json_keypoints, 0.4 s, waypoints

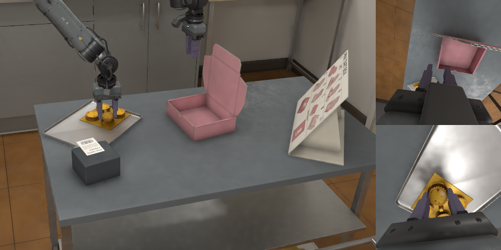R 55 -280 45, 0 0 -100, -69 -73 0, 44. L 241 5 240, 0 0 -100, 84 -54 0, 30. Base. Camera 1052 -1632 1006, -38 77 -51, 88 47 6
{"right": {"points": [54.6, -280.3, 165.0, 77.0, -256.9, 45.1, 32.9, -303.5, 44.9]}, "left": {"points": [241.9, 4.8, 360.3, 262.5, -8.8, 240.2, 220.1, 18.4, 240.4]}, "base": [0.0, 0.0, 0.000]}

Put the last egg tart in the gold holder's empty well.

{"right": {"points": [55.6, -280.3, 151.8, 83.7, -251.3, 31.9, 28.3, -309.1, 31.7]}, "left": {"points": [242.1, 5.0, 360.3, 262.8, -8.5, 240.2, 220.4, 18.7, 240.4]}}
